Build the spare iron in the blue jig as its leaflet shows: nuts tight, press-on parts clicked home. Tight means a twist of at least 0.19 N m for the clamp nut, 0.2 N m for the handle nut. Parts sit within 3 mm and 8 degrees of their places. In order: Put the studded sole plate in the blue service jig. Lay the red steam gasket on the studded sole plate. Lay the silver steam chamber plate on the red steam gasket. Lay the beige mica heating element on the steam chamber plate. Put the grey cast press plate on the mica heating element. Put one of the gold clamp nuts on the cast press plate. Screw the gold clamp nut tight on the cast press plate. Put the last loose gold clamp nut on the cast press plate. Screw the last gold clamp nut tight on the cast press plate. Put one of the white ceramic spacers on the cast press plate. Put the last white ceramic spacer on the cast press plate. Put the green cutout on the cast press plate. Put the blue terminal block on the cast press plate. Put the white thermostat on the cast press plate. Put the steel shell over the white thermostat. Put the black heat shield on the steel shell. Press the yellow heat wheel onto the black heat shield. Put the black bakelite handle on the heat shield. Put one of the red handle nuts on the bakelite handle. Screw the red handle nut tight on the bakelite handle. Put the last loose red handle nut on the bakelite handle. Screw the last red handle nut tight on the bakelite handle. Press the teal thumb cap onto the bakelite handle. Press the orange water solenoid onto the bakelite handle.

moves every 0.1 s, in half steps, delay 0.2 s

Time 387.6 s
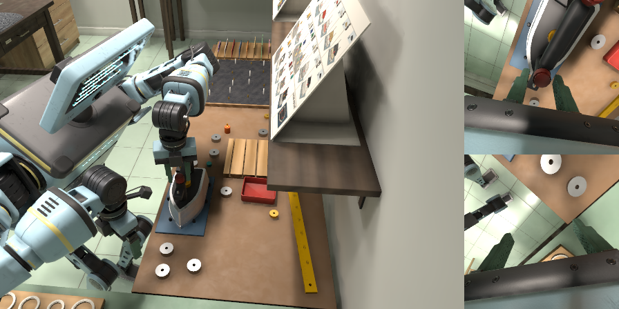C541 R430689385500600500576500435097e379646328 L461677431500600500593500536039e473620508

L500500500500390500500e480468502
L500500500499390502500
L500500500500392500500e476468501
L500500500500396500500
L498500499500432500461e506510500
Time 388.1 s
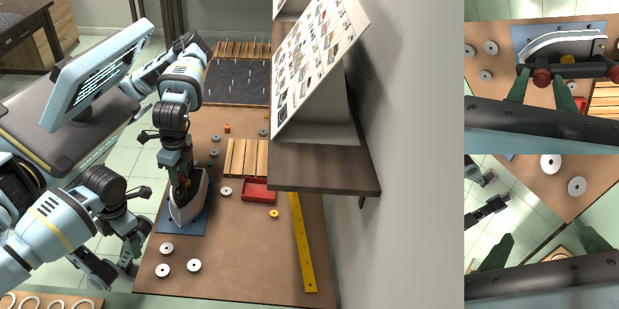C541 R430689385500600500576500435097e379646328 L461677431500600500517500599039e467611507

L498500499500516500500e549566503
L502500501500582500500e554580501
L504500500498606499500
L503500499498612499500
L503500497498612499500e514528497
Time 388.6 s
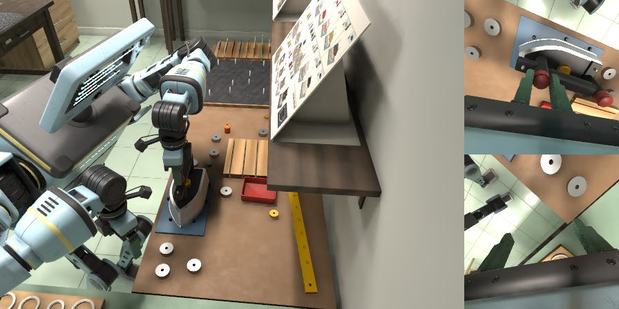C541 R430690385500600500576500435097e379647328 L461678431500600500527500596025e474623507

L503500497498612499500
L502498496498612499500
L502498496498612499500e510526496
L502498496498612499500
L500498496497614501500e507520494
